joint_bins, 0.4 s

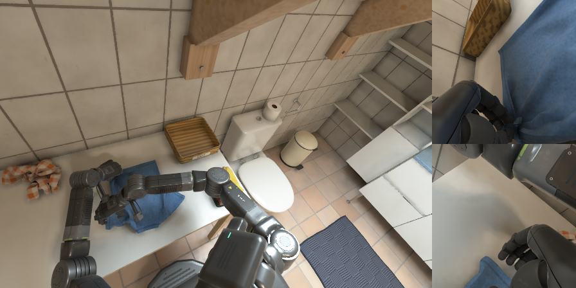R joints 80 -2 -85 72 83 -52 -15, 448 209 46, 0 3 -100, 8 100 3, 38, tips 15 20 124, 21 73 125, 4 73 125, -12 72 122, -28 90 109. L joints 56 23 -35 68 65 -66 -61, 650 155 30, 35 3 -94, -28 96 -7, 0, tips 15 -41 123, 20 -56 125, 4 -54 125, -12 -50 122, -27 -52 110. Torso joints 248. Base. Camera 82 175 994, 45 -47 -76, -48 -84 23

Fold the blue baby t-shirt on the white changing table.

128 128 122 127 128 134 130 82 128 129 129 128 127 129 128 127 128 128 128 128 128 122 128 128 128 128 128 128 128 128 0 128 128 128 128 128 128 128 128 128 128 128 128 128 128 128 128 128 128 128
